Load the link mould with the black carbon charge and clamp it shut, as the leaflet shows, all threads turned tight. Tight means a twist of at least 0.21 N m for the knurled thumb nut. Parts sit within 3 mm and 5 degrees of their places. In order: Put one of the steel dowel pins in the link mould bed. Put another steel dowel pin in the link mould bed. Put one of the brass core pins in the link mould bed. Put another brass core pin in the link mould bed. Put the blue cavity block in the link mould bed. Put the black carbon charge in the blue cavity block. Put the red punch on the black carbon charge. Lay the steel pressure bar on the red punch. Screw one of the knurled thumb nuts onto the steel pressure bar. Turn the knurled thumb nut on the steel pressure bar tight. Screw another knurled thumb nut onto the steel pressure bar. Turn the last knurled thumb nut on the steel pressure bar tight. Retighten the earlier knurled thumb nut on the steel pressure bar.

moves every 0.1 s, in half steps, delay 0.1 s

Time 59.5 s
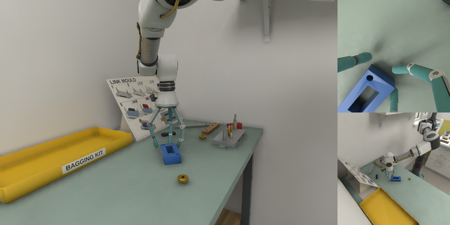C513 R498569433500600500596500529045t500453700i502501699m467519699e508454354

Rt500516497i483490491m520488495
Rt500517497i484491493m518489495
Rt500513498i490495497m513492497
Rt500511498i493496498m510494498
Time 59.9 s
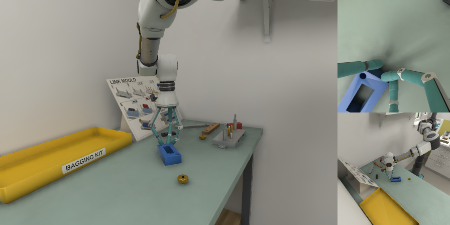C513 R498569434500600500596500529022t500476696i483490690m492505693e508454354

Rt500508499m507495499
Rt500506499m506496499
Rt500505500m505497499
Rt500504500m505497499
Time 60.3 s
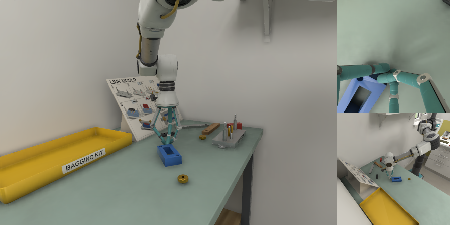C513 R498569433500600500596500529013t500486694i480487689m501500692e508454354

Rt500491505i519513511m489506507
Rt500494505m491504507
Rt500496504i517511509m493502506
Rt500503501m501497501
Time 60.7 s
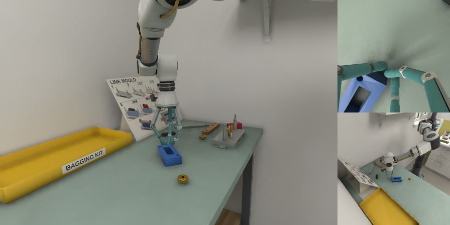C513 R498569433500600500596501529011t500481699i495495698m493506699e508454354

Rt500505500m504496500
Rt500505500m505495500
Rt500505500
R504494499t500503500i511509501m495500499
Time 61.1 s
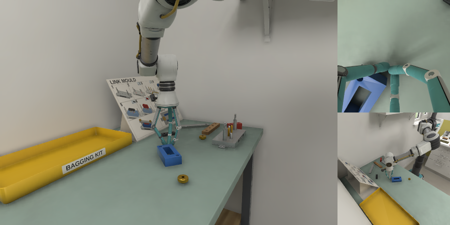C513 R498569433500600500596501529004t500486700i499497699m495505701e508454354

R504484499t500496499i516512500m490503498
R504474499t500490499i519513500m486506498
R502468500t500484500i517510500m485509500
R504466497t500483500i516509500m484509500
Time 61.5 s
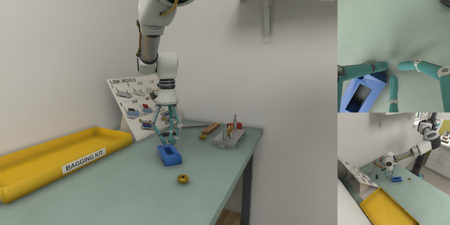C513 R498567434499600500596501529025t500480699i516509699m484509699e508453354

R505468493503500504500t500483500i516509500m484509500
R508470488503500506500t500483500i516509500m484509500
R509474480505502507500t500483500i516509500m485509500
R510478476504500509500t500483500i516509500m485509500
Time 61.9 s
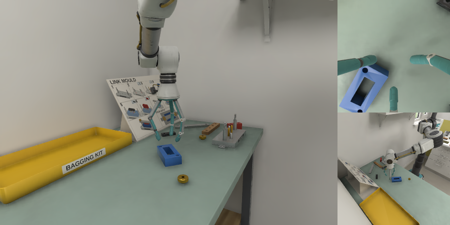C513 R499562432498600501596502529071t500458699i536520699m464521700e508449351

R509484470506500509500t500486500i513508500m487507500
R511490470506500511500i508505500
R511492468506502511500
R512494467504502511500
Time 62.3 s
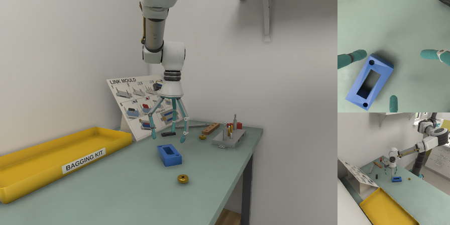C513 R499559428491600505595507529104t500441699i551529700m449529700e509445345

R512496467506500511500
R512498467506500513500
R512500467506500513500
R512500467506502513500e507482481
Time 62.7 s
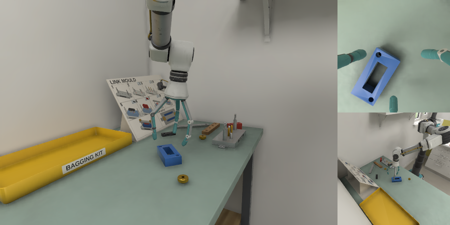C513 R500559422484598508595513529105t500441699i551529700m449529700e510442339

R512500467506502511500e507486483
R511498468504500511500
R512498467504500509500
R511500468504500509500
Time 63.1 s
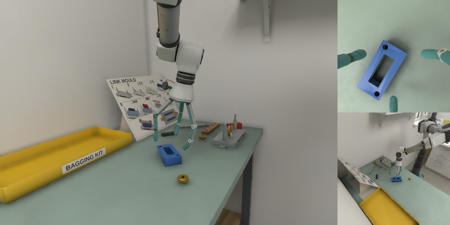C513 R502559417477597512594519529105t500441699i551529700m449529700e512439334

R511500468503500508500
R511498472503500506500
R509498480503500504500
hold
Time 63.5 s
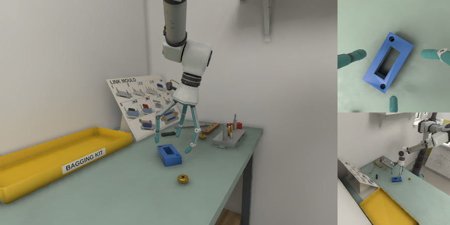C513 R503559412473595514593522529105t500441699i551529700m449529700e514437330

hold
hold
R491514506489500482500t500503500i497498500m503499500
R479528510479500463500t500505500i496498500m504498500
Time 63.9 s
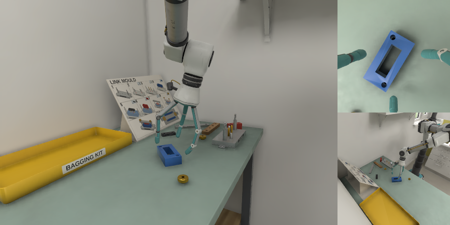C513 R503560411473595514593522529105t500441699i551529700m449529700e514437328

R472544515476500456500t500505500i496498500
R478548516481500461500t500505500i496498500m504498500
R492536510488500476500t500505500i496497500m504498500
Rt500505500i496497500m504498500
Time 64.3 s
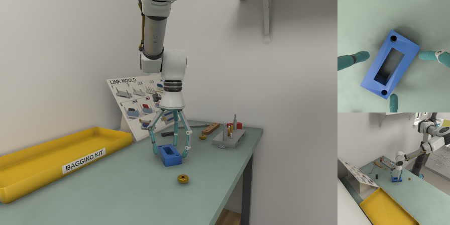C513 R500568412497600501596503528093t500447699i546527700m454527700e511443336

Rt500505500i496497500m504498500
R504496497500500500500t500505500i496498500m504498500
Rt500505500i496498500m504497500
Rt500505500i496498500m504497500
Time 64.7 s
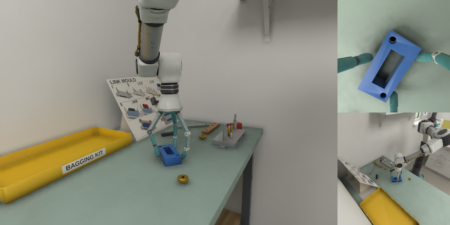C513 R500569412500600499596501528082t500454699i541524700m458524700e510446338

Rt500505500i496498500m504497500
Rt500501500i496497500m504497500
Rt500499500i496497500m500500499
Ri496497500
Ri496497500m499500500
Rt500501500i499499500m501499500
Rt500509499i492494498m510494499
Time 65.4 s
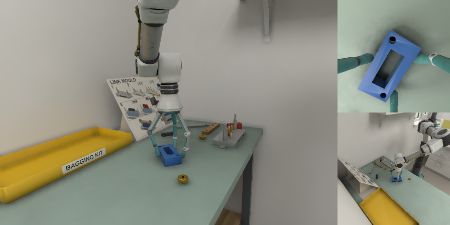C513 R500569412500600499596500528076t500455700i536522700m461523699e510447338

Rt500516497i483489496m519489496
Rt500520496i478486494m523486495
Rt500520496i483486496m515487497
Rt500524496i488483497m509485498
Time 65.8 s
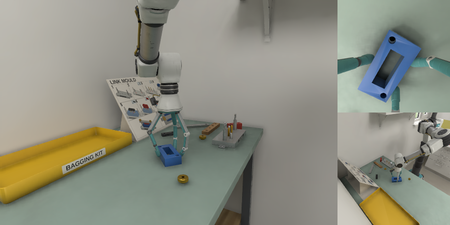C513 R500569412500600499596500528061t500457699i526520698m473521698e510447338

R504492501t500522496i493482497m505484498
R511476504500504500500i494481497m505483498
R520454509500506500500m505482497
R547430522500512500500i486486495m514487495
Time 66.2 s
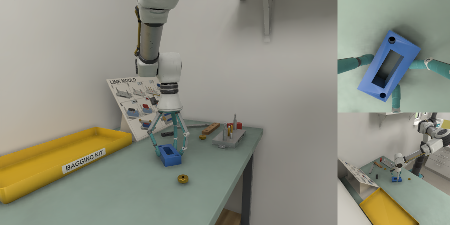C513 R500568413500600499596500527058t500456699i524519698m475520698e510446338

R572414538500516500500
R597412552500524500500e499452543
R606416558500528500500i489485496m508488498e500454555
R610422560500532500500i492485497m506487498
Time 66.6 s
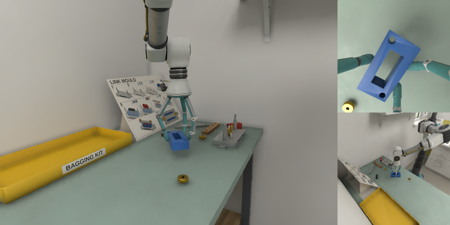C513 R510556418500600500598500518054t500456699i520520697m479519697e511439340

R612424559500534500500
R612426559500534500500
R610426560500536500500i493484496m506486497
R610426560500536500500
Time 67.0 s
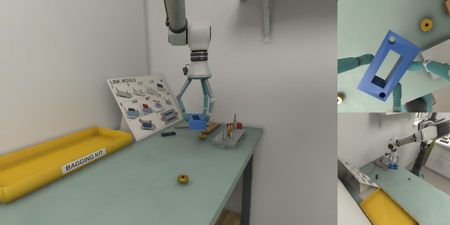C513 R529543429499600500600501498054t500456699i520520698m479519697e511432350

R610426560500538500500i493483496m505485497e505482586
R612428559500536500500
R612436559500536498500
R608472558500534498500i494482496m505484497
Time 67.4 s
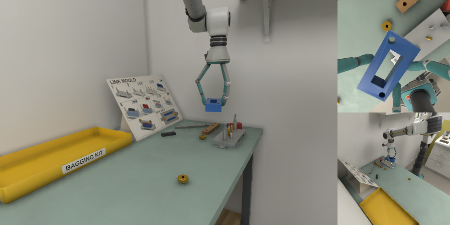C513 R548531440499600500597501476054t500456699i520519697m479519697e511428364

R597516552500534498500
R569572536500532500500
R538608520500528500500i495482497
R515622505502522500500
